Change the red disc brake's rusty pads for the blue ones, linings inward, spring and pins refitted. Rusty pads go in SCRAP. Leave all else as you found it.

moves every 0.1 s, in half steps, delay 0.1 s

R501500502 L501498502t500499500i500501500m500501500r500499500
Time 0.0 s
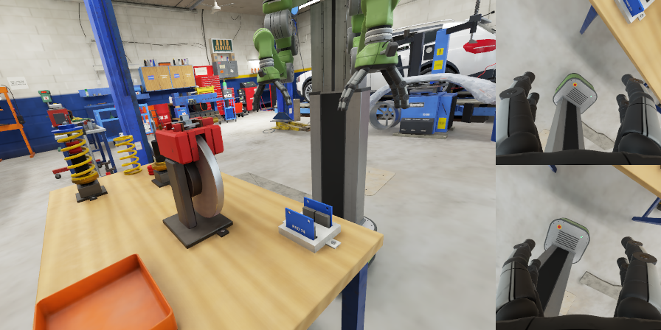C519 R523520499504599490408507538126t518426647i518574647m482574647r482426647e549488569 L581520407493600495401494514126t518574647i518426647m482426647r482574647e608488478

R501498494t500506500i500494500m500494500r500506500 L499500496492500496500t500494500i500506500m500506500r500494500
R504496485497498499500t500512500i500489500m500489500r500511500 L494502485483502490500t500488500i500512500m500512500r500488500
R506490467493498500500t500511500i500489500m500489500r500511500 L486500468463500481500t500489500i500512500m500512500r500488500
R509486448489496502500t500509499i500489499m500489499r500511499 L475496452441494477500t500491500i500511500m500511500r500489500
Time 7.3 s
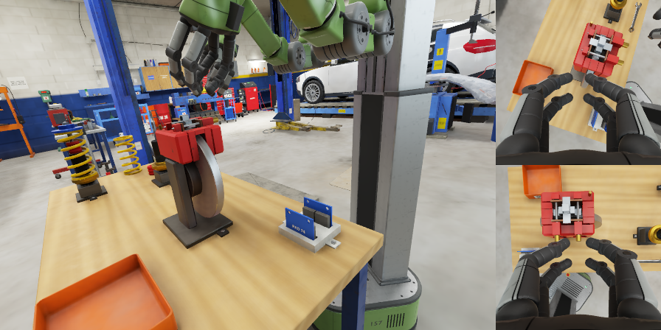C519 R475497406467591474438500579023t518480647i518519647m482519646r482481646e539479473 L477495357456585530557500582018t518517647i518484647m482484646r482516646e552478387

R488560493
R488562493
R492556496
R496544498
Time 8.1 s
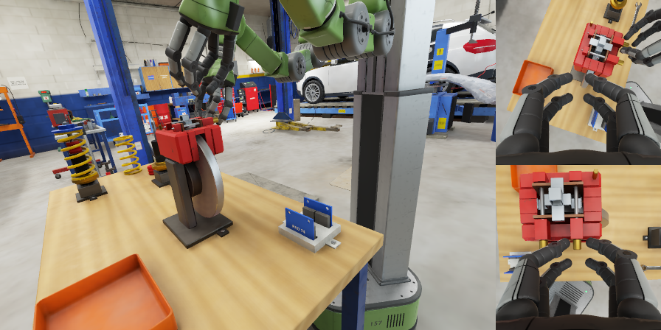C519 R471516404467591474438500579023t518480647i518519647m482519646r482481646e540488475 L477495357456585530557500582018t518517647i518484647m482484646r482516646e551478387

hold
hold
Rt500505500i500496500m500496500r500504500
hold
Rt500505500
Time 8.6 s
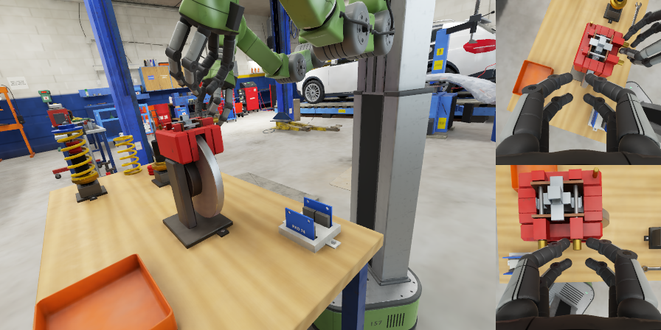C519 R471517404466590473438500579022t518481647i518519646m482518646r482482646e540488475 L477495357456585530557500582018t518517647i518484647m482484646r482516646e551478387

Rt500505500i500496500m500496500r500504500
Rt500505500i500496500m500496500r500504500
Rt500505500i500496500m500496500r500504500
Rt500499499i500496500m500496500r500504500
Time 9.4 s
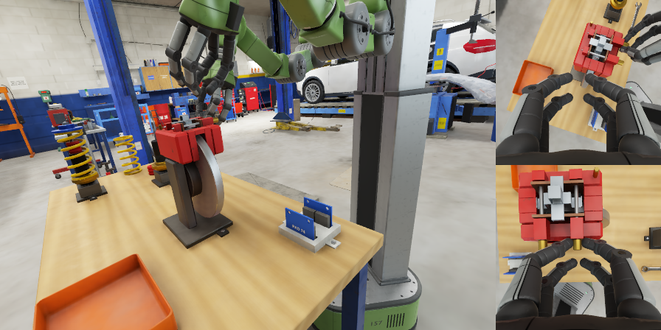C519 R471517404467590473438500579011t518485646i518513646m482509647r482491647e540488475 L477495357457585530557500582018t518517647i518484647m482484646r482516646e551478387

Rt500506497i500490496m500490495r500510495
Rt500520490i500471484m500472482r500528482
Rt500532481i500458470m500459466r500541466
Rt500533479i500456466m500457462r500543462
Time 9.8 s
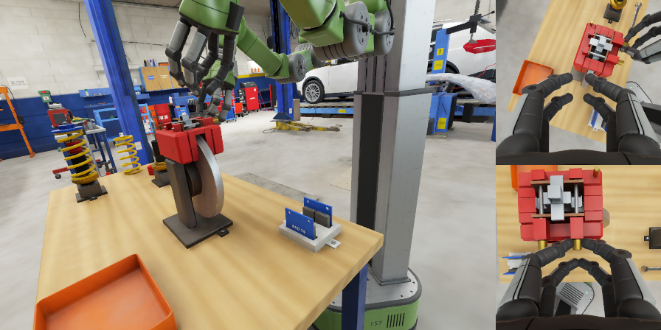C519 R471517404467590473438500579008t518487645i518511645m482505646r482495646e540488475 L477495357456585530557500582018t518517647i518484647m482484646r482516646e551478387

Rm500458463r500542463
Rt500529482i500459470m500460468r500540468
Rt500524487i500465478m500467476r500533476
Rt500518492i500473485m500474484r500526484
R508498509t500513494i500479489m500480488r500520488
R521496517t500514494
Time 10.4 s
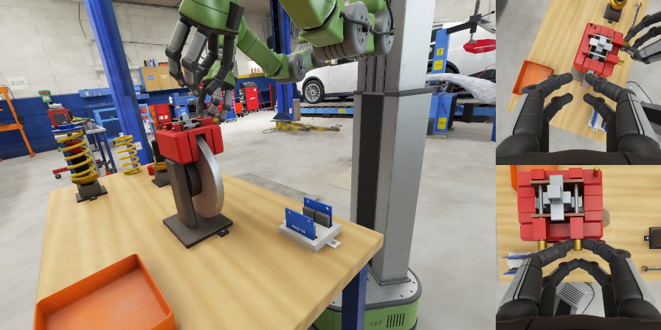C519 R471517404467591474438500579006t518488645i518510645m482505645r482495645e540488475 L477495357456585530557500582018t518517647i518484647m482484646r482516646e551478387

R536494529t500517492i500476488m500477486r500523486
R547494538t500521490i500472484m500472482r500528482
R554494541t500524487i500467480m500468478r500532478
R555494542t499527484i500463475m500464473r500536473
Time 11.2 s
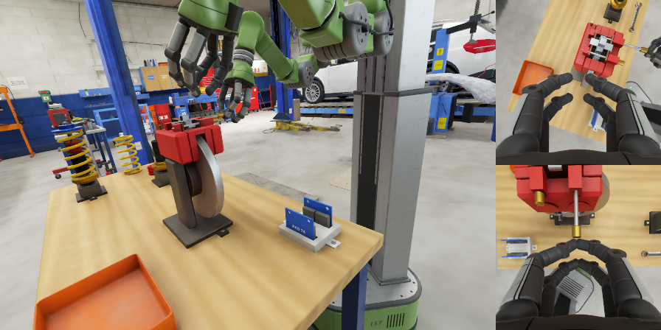C519 R485516415467590474438500579000t518494643i518503642m482505645r482495645e551494486 L476495357457585531557499582018t518517647i518484647m482484646r482516646e552478387

Rt501487503i500514504m500512501r500488501
Rt500487502i500515503m500513501r500487501
Rt500492501i500512502m500511501r500489501
Rt500498501m500506501r500494501
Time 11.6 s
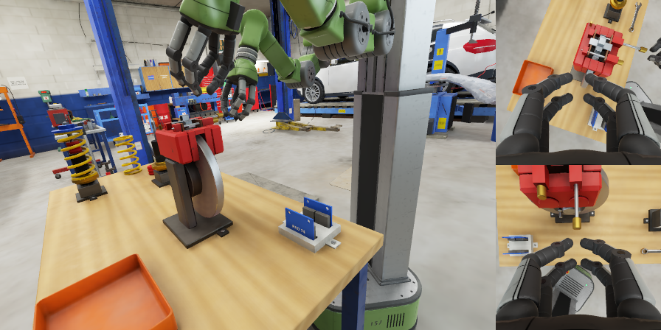C519 R487516416467591474438500579014t519483646i518513646m482513646r482487646e551494486 L477495357457585530557500582018t518517647i518484647m482484646r482516646e551478387

R502486503
R501466502
R495448486
R489442462
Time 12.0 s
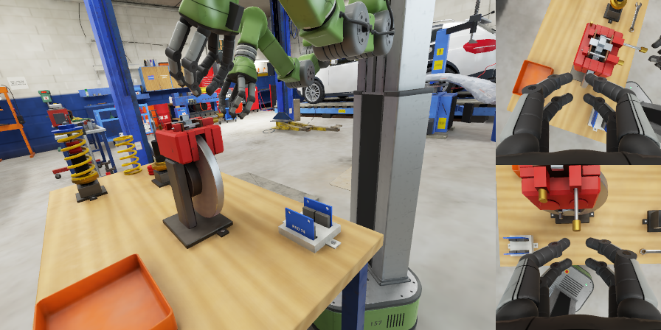C519 R487513416467591474438500579022t519481647i518519647m482519646r482481646e551493486 L477495357456585530557500582018t518517647i518484647m482484646r482516646e551478387

R485454438
R485474421
R487490424
R492494442
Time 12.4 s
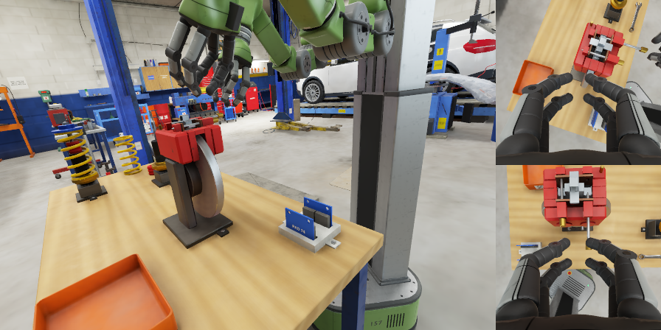C519 R483505405467591474438500579022t519481647i518519647m482519647r482481647e545485475 L477495357457585530557500582018t518517647i518484647m482484646r482516646e551478387

R496496466
hold
hold
hold
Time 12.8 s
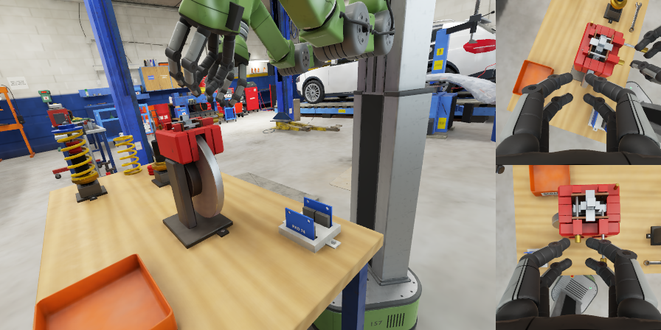C519 R482504396467591474438500579022t519481647i518519647m482519646r482481647e542482469 L477495357456585530557500582018t518517647i518484647m482484646r482516646e551478387

hold
R495520496
R490540492
R488548493
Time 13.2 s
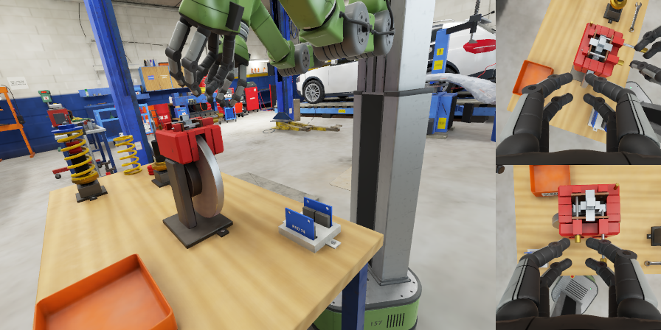C519 R482505395467591474438500579022t519481647i518519647m482519646r482481647e542482469 L477495357456585530557500582018t518517647i518484647m482484646r482516646e551478387

R492544496
R496536498
R500528500
R503516501
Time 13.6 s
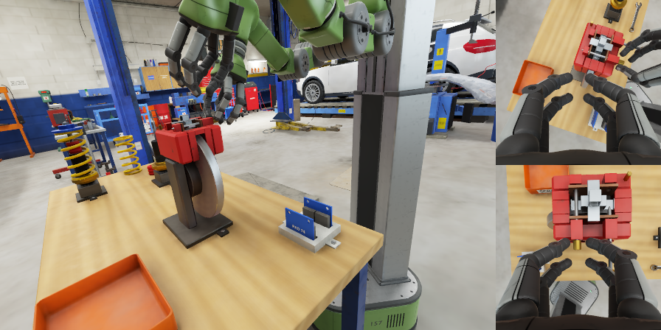C519 R479515394467591474438500579022t519481647i518519647m482519646r482481647e542486469 L477495357457585530557499582018t518517647i518484647m482484646r482516646e551478387

hold
Rt500505500i500495500m500495500r500505500
hold
Rt500505500m500495500r500505500
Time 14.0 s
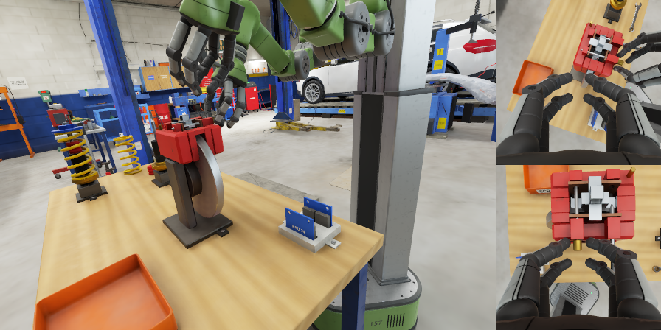C519 R479516394466590473438500579021t519482647i518519646m482518647r482482647e542487470 L477495357456585530557500582018t518517647i518484647m482484646r482516646e551478387

Rt500505500i500495500m500495500r500505500
Rt500505500i500496500m500495500r500505500
Rt500503500i500498500m500495500r500505500
Rt500500499i500501500m500495500r500505500
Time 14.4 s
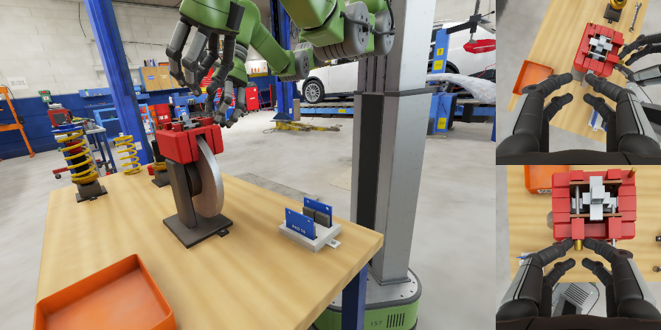C519 R480516393466590473438500578012t519486647i518514647m482512647r482488647e542487470 L477495357456585530557500582018t518517647i518484647m482484646r482516646e551478387

Rm500495500r500505500
Rm500495500r500505500
Rt500515494i500481492m500483491r500518491
Rt499528486i500464479m500466476r500534476
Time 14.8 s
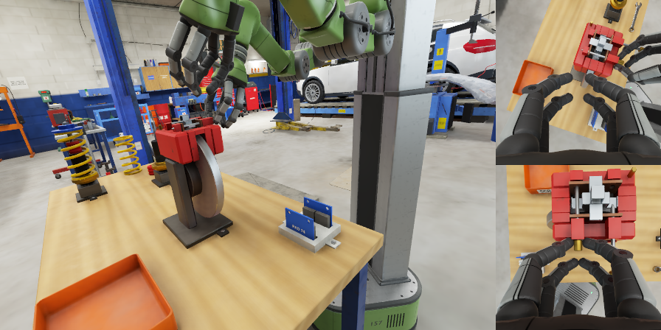C519 R479517394466590473438500578012t519486646i518514646m482507647r482493647e542487470 L477495357456585530557500582018t518517647i518484647m482484646r482516646e551478387

Rt499536477i500454465m500456461r500544461
Rr500542462
Rt500534477i500455465m500458463r500542463
hold
Rt500533478
hold
R507500510
R519498521
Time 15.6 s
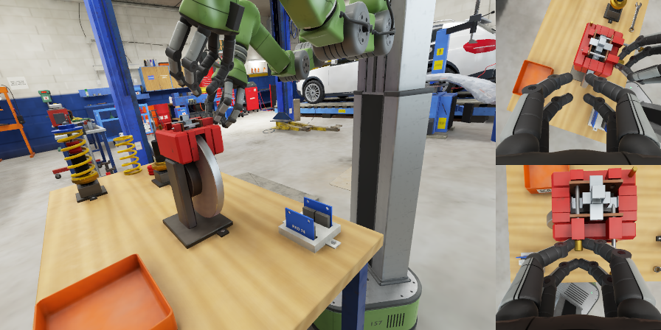C519 R479517393467590473438500578006t518490645i518512645m482505645r482496645e542487470 L477495357456585530557500582018t518517647i518484647m482484646r482516646e551478387

R535496530
R546496539
R553496546
R556496547
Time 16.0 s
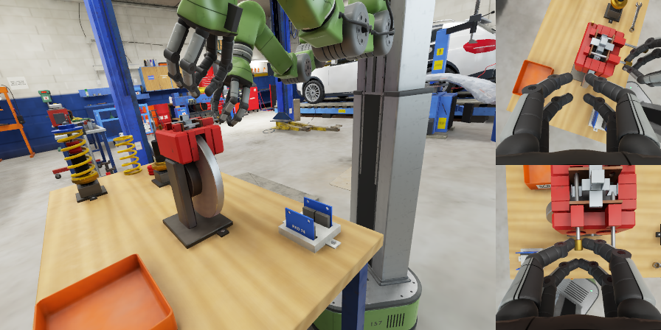C519 R484517397467590473438500578006t518490645i518512645m482505645r482496645e546489474 L476495356457585531557499582018t518517647i518484647m482484646r482516646e552478387

R551496540
R541498532
R529500521t500518491i500473486m500475485r500525485
Rt500499500i500499500m500499500r500501500
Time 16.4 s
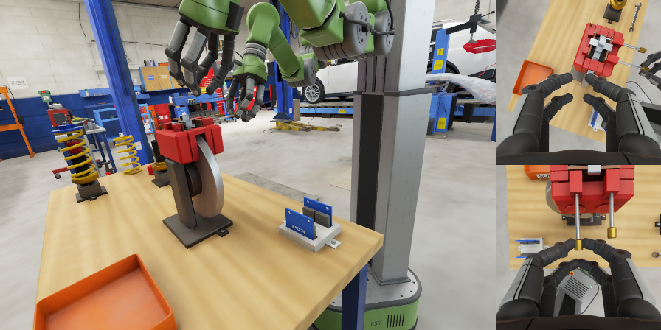C519 R493516405466590473438500578006t518490645i518512645m482505645r482496645e552493480 L477495357457585530557499582018t518517647i518484647m482484646r482516646e552478387

R509498506i500501500m500501500r500499500
Rt500499500i500501500m500501500r500499500
Rt500499499i500501499m500501499r500499499
Rt500498499i500502499m500502499r500499499
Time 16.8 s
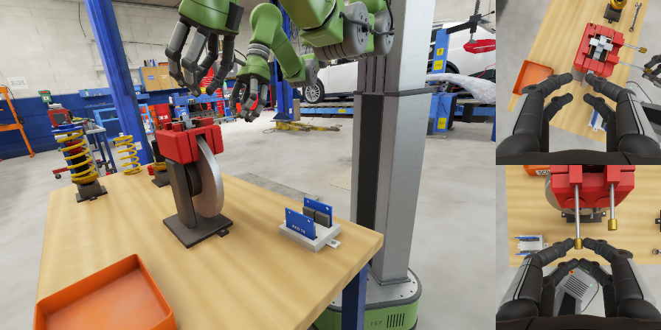C519 R495517406467591474438500579011t519487646i518514646m482507646r482493646e553493481 L477495357457585530557499582018t518517647i518484647m482484646r482516646e551478387

Rt500493500i500507500m500510500r500490500
R501498502m500511501r500489501
Rt500496501i500504501r500490501
Ri500500501m500505501
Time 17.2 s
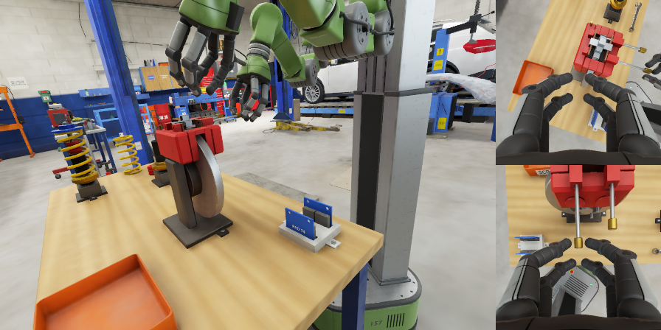C519 R495516406467591474438500579021t519481646i518519646m482514646r482486646e553493481 L477495357457585530557500582018t518517647i518484647m482484646r482516646e551478387

R501486502
R497466499i500499500
R484448491m500501500r500499500
R465440480
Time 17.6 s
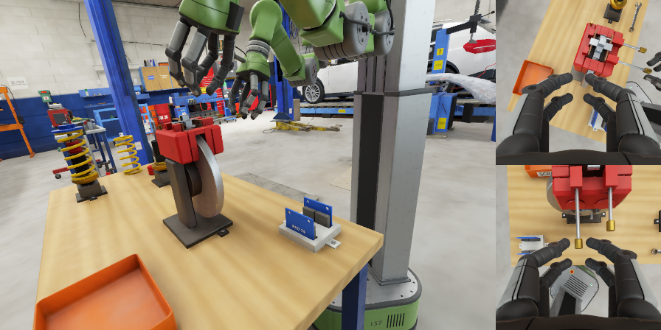C519 R495513406467590473438500579023t519480646i518520647m482519647r482481646e552492480 L477495357456585530557500582018t518517647i518484647m482484646r482516646e551478387

R443446469
R423464458
R414480452
R410482450
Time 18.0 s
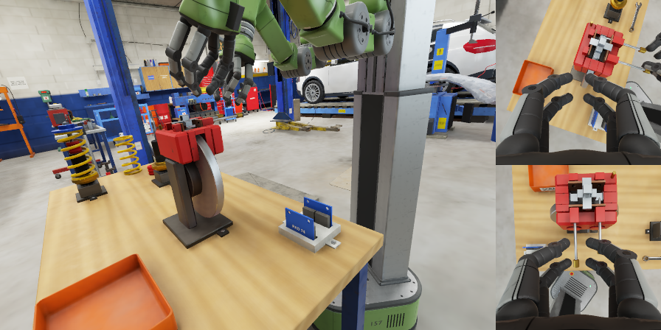C519 R481503398467591474438500579023t519480646i518519647m482519647r482481646e540480468 L477495357456585530557500582018t518517647i518484647m482484646r482516646e551478387

R413482453
R415482453
R428486462
R448488473
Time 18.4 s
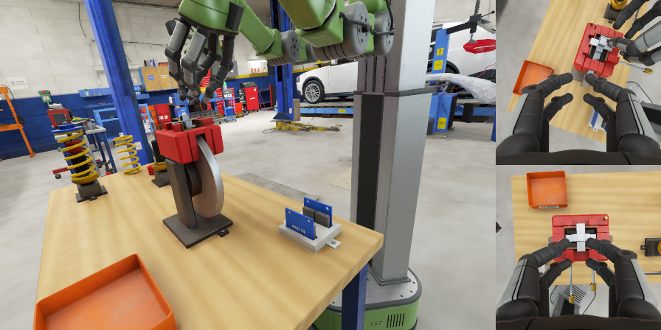C519 R465500389467591475438500579023t519480646i518519647m482519647r482481646e531471461 L477495357456585530557500582018t518517647i518484647m482484646r482516646e552478387

R470492484
hold
R501498502
hold
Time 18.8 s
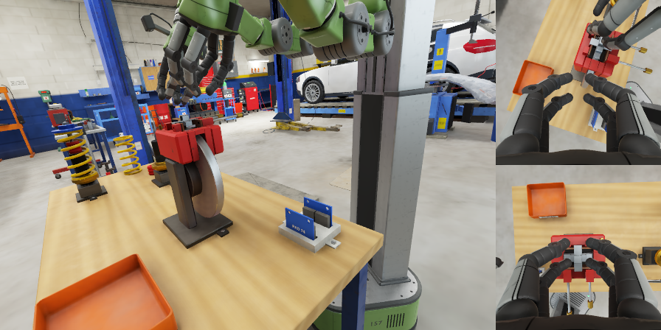C519 R457499384467591474438500579023t519480646i518519647m482519647r482481646e526464457 L477495357456585530557500582018t518517647i518484647m482484646r482516646e552478387

hold
hold
R513502515
R526506531
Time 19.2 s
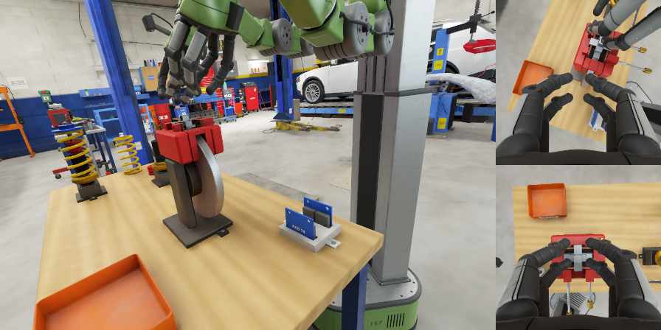C519 R457499385467591474438500579023t519480646i518519647m482519647r482481646e526466458 L477495357457585530557499582018t518517647i518484647m482484646r482516646e552478387

R542512549
R553512561
R560516568
R560516571
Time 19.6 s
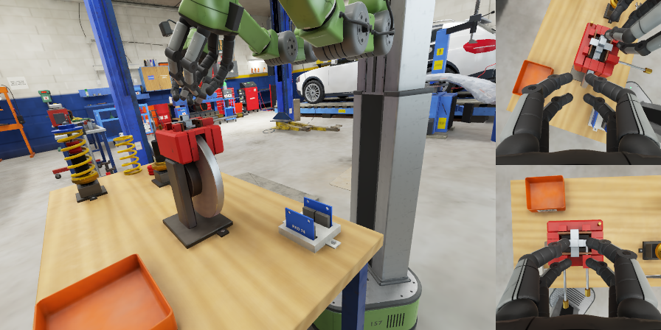C519 R464501393466590473438500579023t519480646i518519647m482519647r482481646e532474464 L477495357457585531557499582018t518517647i518484647m482484646r482516646e552478387

R558516567
R550514560
R540512545
R528512531
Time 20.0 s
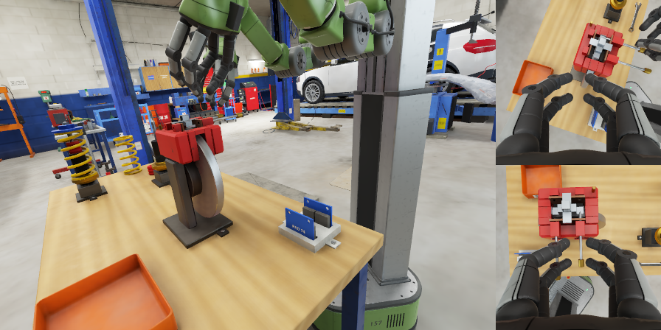C519 R475504406466590473438500578023t519480646i518519647m482519647r482481646e541484475 L477495357457585530557499582018t518517647i518484647m482484646r482516646e551478387

R514524517
R503538505
R497544499
R497540499
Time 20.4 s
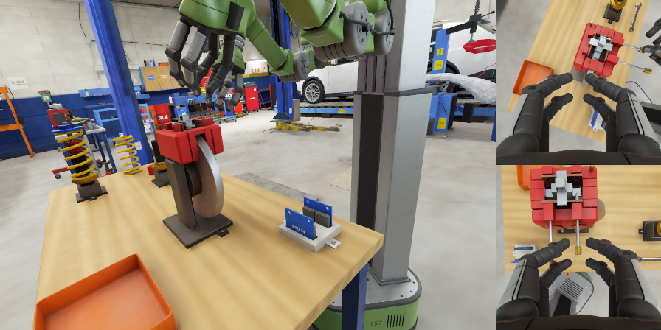C519 R479509410467590473438500579023t519480646i518519647m482519647r482481646e544488479 L477495357456585530557499582018t518517647i518484647m482484646r482516646e551478387

R500532500
R501526502
R501514502
hold
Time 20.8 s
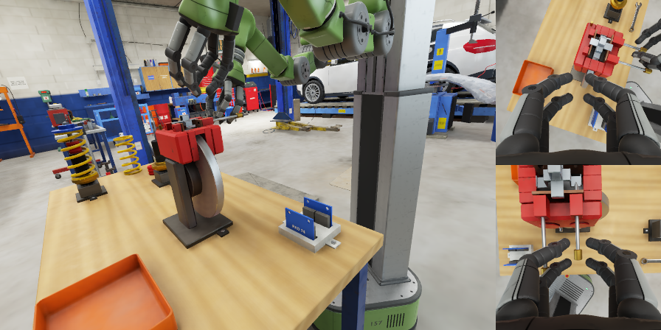C519 R478516409467591474438500579023t519480646i518519647m482519647r482481646e545491480 L477495357457585530557499582018t518517647i518484647m482484646r482516646e551478387

hold
Rt500502500i500497500m500497500r500502500
Rt500504500i500495500m500495500r500504500
Rt500504500r500504500
Rt500504500i500495500m500495500r500504500
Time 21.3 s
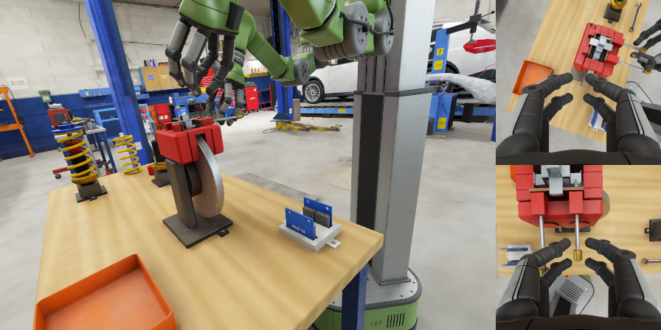C519 R478517409467591474438500579019t519482646i518517647m482517647r482482646e545491480 L477495357457585530557499582018t518517647i518484647m482484646r482516646e551478387

R504498502t500504500i500495500m500495500r500505500
Rt500504500i500495500m500495500
Rt500504500i500495500m500495500r500505500
Rt500504500i500495500m500495500r500505500
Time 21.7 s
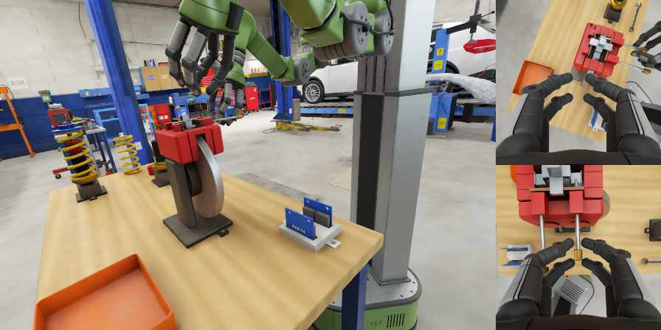C519 R478517409467591474438500579008t519487646i518512647m482512647r482487646e545491480 L477495357457585530557500582018t518517647i518484647m482484646r482516646e551478387

Rt500504500i500495500m500495500r500505500
Rt500504500i500499500m500495500r500505500
Rt500499500r500505500
Rt500513494i500479489m500481490r500518491
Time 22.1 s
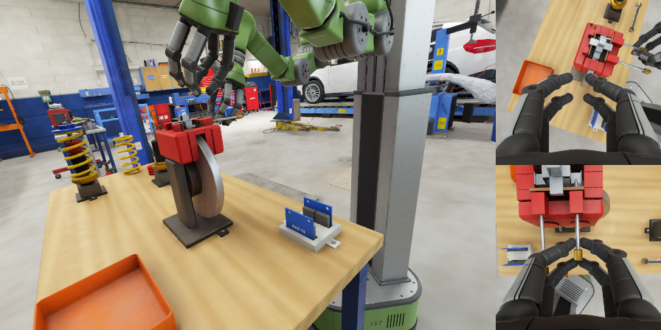C519 R478517409467591474438500579001t519491647i518509647m482507647r482492647e545491480 L477495357457585530557499582018t518517647i518484647m482484646r482516646e551478387

Rt500525484i500462473m500465474r500535475
Rt500534476i500453460m500455459r500544460
Rt500530478i500460465m500456461r500543462
Rt499530480i500460467m500458465r500541466
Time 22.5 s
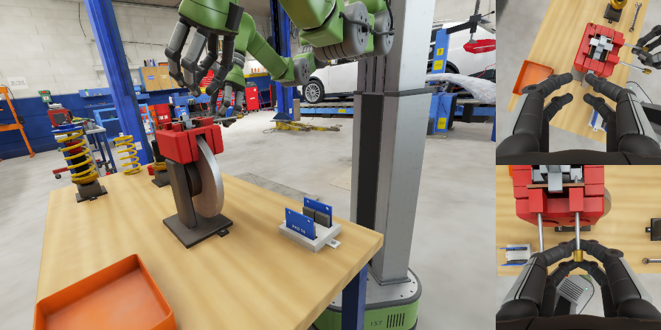C519 R478518409467591474438500579000t519494645i518503644m482504646r482495645e545492480 L476495357457585530557499582018t518517647i518484647m482484646r482516646e551478387

Rt499523486i500467476m500464474r500535475
Rt499516491i500476484m500471482r500527483
Rt499515492i500478487m500475485r500524486
R505488504t500513493
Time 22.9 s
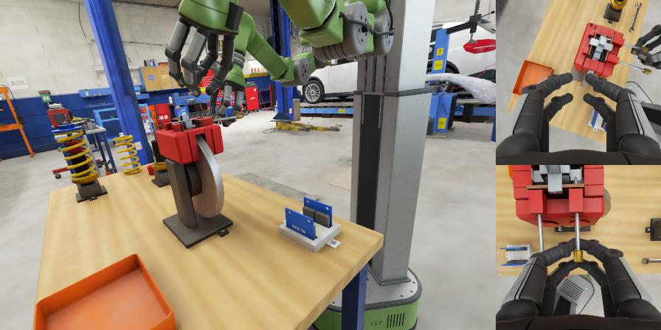C519 R478519409467591474438500579000t518497644i518500644m482504646r482495645e545491480 L477495357457585530557499582018t518517647i518484647m482484646r482516646e552478387

R517486515t500516490i500475482m500470480r500529481
R531486525t500519487i500471478m500466475r500534476
R540488531t500523484i500467473m500462471r500537472
R544488533t500519488i500473480m500468478r500531479
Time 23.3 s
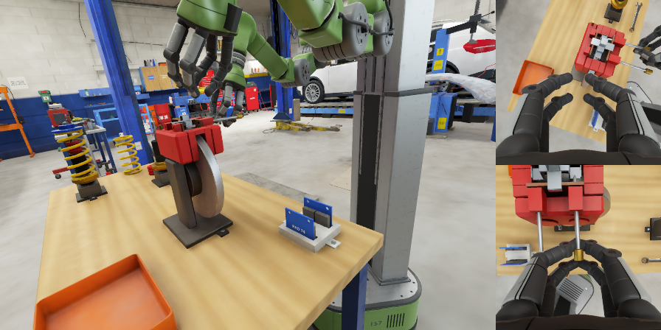C519 R480519411467591475438500579000t519498644i518499644m482504646r482495645e548493483 L476496356457585531557499582018t518517647i518484647m482484646r482516646e552478387

R535488527t500507496i500490494m500488494r500512494
Rt500499500i500501500m500501500r500499500
Rt500498500i500502500m500501500r500499500
R511494505t499498500i500502500m500502500r500499500
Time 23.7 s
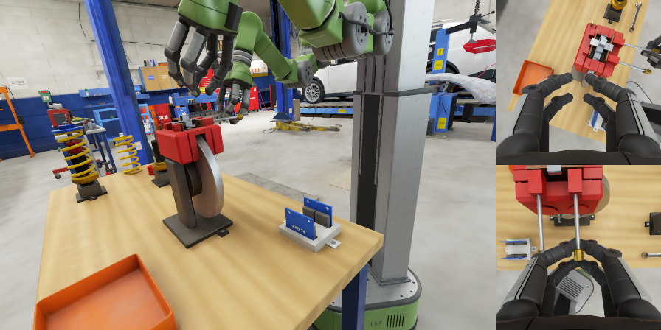C519 R484518414467591474438500579000t519496645i518500645m482505646r482494646e550494484 L477495357456585530557500582018t518517647i518484647m482484646r482516646e552478387

Ri500500499m500502500r500498500
Rt499496500i500504499m500506500r500495500
Rt500486500i500514499m500511500r500489500
Rt500484500i500516499m500511500
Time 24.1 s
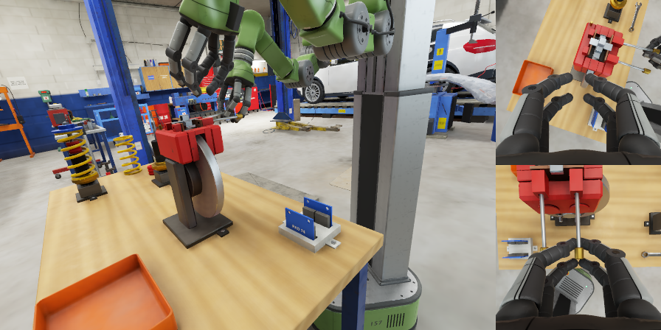C519 R484517414467591474438500579000t519493645i518506646m482508646r482491646e550494485 L477495357457585530557499582018t518517647i518484647m482484646r482516646e552478387

Rt500491501i500514500
Rt500498501i500505501
Rt500502501i500500501
R501498502
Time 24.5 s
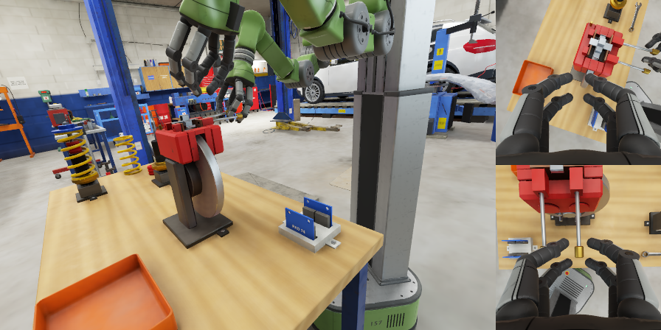C519 R485517414467590474438500579026t519479646i518521646m482519646r482481646e550494485 L477495357456585530557500582018t518517647i518484647m482484646r482516646e551478387

R498478501
R496456498
R485440486
R470436470
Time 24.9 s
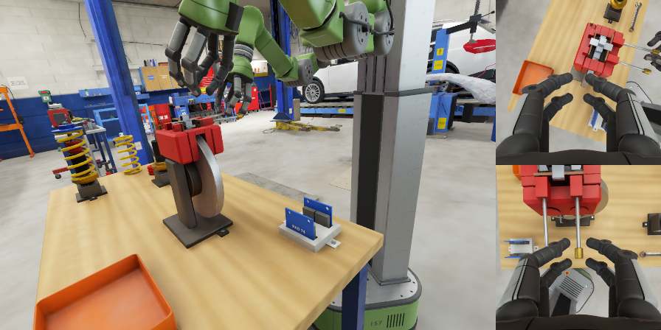C519 R484512413467590474438500579023t519481647i518520646m482519646r482481646e547490482 L477495357457585530557499582018t518517647i518484647m482484646r482516646e551478387

R454450449
R441470434
R434482427
R431480426
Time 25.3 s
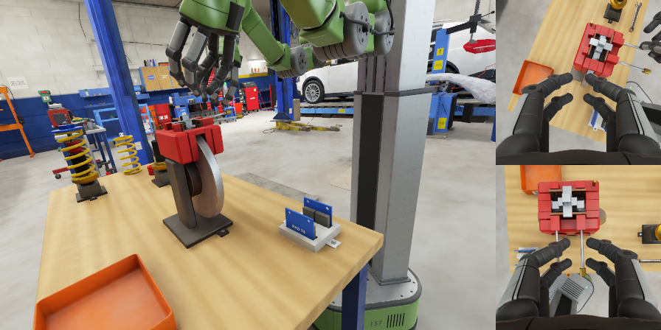C519 R475504404467591474438500579023t519481647i518520646m482519646r482481646e540482473 L477495357456585530557500582018t518517647i518484647m482484646r482516646e551478387

R437482432
R443482437
R458486451
R470490467
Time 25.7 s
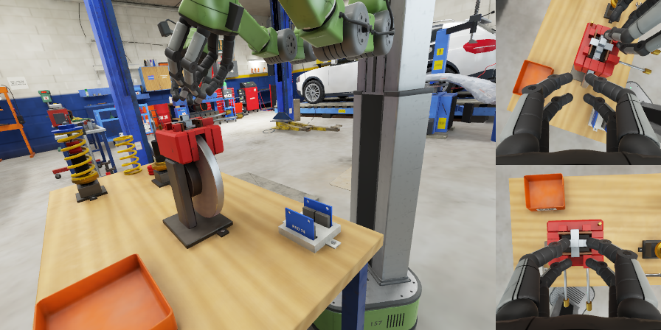C519 R461500389467591475438500579023t519481647i518520646m482519646r482481646e529469461 L477495357456585530557500582018t518517647i518484647m482484646r482516646e552478387

R487496485
hold
R501498502
hold
